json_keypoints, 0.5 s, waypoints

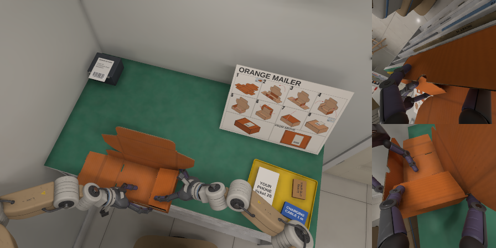R 420 41 864, 25 73 -63, 89 -43 -15, 126, tips 0 -71 147, 0 74 147. L 357 136 837, 16 -57 -80, 69 65 -32, 96, tips 0 56 146, 0 -57 146. Base. Camera 205 -45 1896, 41 4 -91, 10 -100 0
{"right": {"points": [389.8, -46.6, 939.6, 354.6, 73.1, 874.9, 484.4, 9.9, 852.6], "thumb": [0.0, -70.6, 146.7], "index": [0.0, 73.8, 146.6]}, "left": {"points": [337.5, 204.6, 933.0, 397.3, 173.3, 818.0, 316.9, 97.9, 855.6], "thumb": [0.0, 56.5, 146.0], "index": [0.0, -56.6, 146.1]}, "base": [0.0, 0.0, 0.000]}

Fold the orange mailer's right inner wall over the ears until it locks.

{"right": {"points": [389.0, -45.5, 936.8, 353.7, 73.6, 871.1, 483.7, 10.5, 849.3], "thumb": [0.0, -71.0, 146.5], "index": [0.0, 72.9, 147.6]}, "left": {"points": [349.9, 222.9, 923.4, 395.0, 174.0, 807.8, 313.7, 110.4, 861.6], "thumb": [0.0, 57.7, 145.6], "index": [0.0, -55.4, 146.3]}, "base": [0.1, 0.0, 0.000]}
